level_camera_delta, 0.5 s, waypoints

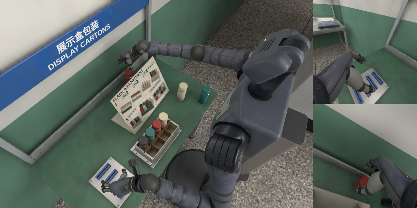R -156 966 881, -11 98 -16, -79 1 61, 45, tips 15 6 125, 16 88 126, 6 44 74, -10 40 66, -21 39 60. L -154 972 212, -37 77 53, 82 0 58, 86, tips 15 3 124, 24 -97 126, 7 -97 125, -10 -40 66, -22 -39 60. Base. Camera 2024, 3 85 53, 100 -4 0

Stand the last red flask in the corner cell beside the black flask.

R510572543508503496501t500500500i500500500m500500500r500500500l500500500 L500500500500500500499t500500500i500500500m500500500r500500500l500500500 B500500500
